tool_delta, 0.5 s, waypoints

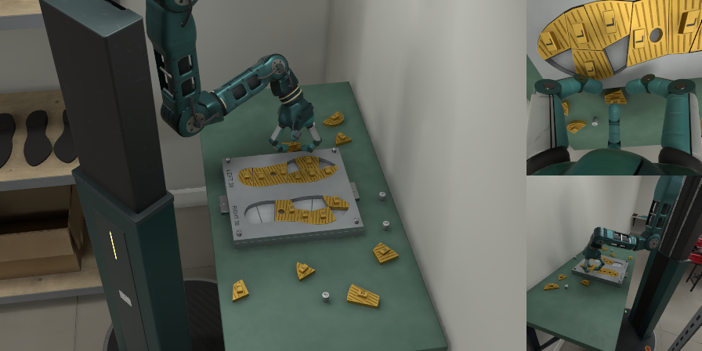R 84 1274 1411, 0 100 -1, -86 0 50, 38, tips 0 -27 136, 24 14 136, -24 14 136. Base. Camera 1339, 0 70 71, 100 0 0

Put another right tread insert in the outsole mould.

R452533522500499475501t500500500i500500500m500500500 B500500500
